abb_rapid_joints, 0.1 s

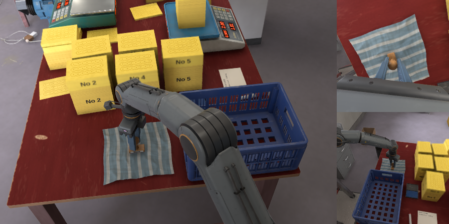R joints -29 38 81 4 59 -38, 683 342 43, 0 7 -100, 91 -42 -2, 30. Torso joints 475. Camera -119 242 1082, 67 -3 -74, -10 -99 -5
MoveAbsJ [-28.6,37.7,81.1,3.7,59.3,-38.3], vmax, fine, tool0;
g_MoveTo 29.7;
Set_torso [475.0];

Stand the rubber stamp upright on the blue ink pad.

MoveAbsJ [-28.5,37.6,80.8,3.7,59.6,-37.9], vmax, fine, tool0;
g_MoveTo 19.7;
